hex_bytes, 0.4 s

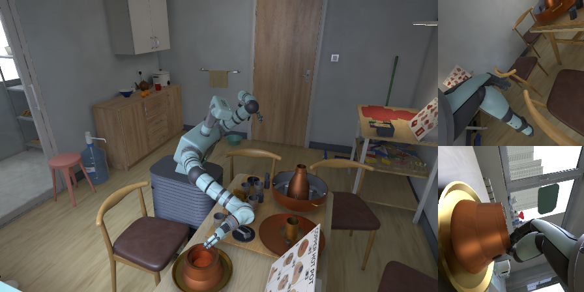R -54 830 834, -70 71 -10, -41 -50 -76, 2, tips 7 38 101, 18 49 106, 6 55 106. L 260 683 1947, 0 100 1, -88 0 47, 81, tips 13 10 103, 18 -89 104, 3 -90 105. Base. Camera 1658, -1 42 91, 100 1 0

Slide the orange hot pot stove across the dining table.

7A97577C881E7E9843FFF800800800800800800800800800800800800800800800000800800800800800800800800800800800800
